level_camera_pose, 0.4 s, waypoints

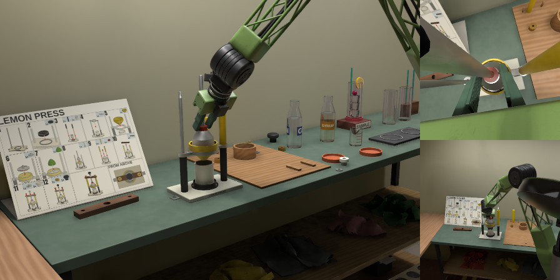R -36 343 1449, -37 79 49, 80 0 60, 34. Base. Camera 536, -1 25 97, 100 3 0
R491586612463579549580500560034 B500500500

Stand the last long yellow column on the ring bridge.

R492584611463579549580500560034
